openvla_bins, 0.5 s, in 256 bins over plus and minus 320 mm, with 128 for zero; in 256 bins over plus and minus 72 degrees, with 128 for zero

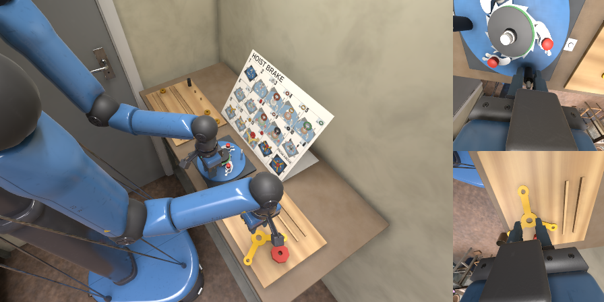R 91 217 722, 1 59 81, 87 -41 29, 30. L -58 71 873, 1 60 80, 52 68 -52, 24. Base. Camera 790, -1 -60 -80

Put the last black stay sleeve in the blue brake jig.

128 128 128 128 128 128 81 124 104 117 128 128 128 76 128 128 128
